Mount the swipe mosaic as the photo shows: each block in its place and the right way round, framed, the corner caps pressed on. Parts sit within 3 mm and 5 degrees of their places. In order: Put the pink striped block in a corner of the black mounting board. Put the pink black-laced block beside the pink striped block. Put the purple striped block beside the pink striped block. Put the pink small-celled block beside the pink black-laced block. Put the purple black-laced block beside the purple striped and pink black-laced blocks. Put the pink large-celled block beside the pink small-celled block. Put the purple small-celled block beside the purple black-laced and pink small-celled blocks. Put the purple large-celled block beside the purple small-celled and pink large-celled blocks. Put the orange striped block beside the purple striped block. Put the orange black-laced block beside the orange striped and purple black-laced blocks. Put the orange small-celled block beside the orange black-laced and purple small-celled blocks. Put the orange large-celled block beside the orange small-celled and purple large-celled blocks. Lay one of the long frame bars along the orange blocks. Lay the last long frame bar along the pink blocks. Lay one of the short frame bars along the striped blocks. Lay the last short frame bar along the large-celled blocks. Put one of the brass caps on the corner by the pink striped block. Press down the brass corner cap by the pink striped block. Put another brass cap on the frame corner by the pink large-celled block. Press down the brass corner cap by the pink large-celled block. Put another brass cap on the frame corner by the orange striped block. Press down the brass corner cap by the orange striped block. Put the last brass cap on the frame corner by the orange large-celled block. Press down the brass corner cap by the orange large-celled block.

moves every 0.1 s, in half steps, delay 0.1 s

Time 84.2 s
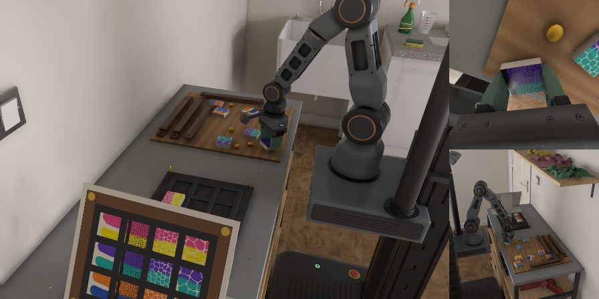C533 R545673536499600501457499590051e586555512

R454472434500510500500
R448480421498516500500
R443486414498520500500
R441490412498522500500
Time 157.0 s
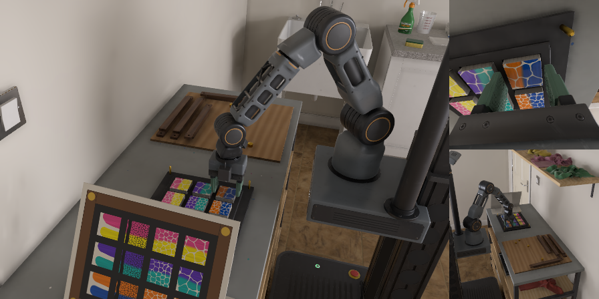C533 R508674472500600500597500476058e565564488

R479462572
R474466589
R471474599
R471482599
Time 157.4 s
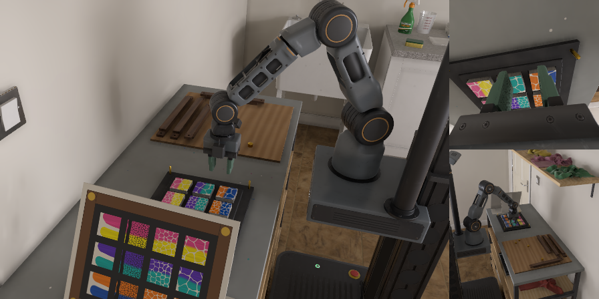C533 R503665488500600500597500476038e568562495

R471486601
R471488603
R471492603
R469494601
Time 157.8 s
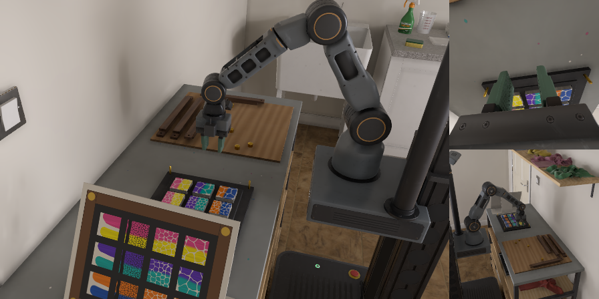C533 R496662511500600500597500476038e565563503

R469496601
R469496603
R471498603
R471500603
